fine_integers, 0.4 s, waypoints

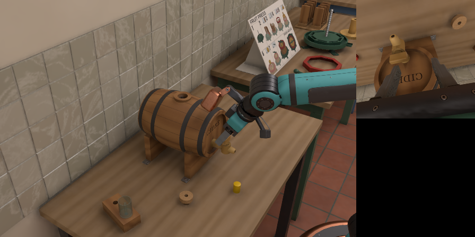R 539 188 186, 50 4 -87, -7 100 0, 61. Camera 56 1030 898, 52 -65 -56, -78 -62 -1
53914,18791,18556,-948,26200,282,6055

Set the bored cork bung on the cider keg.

56175,32780,8969,-1127,30946,1,6055
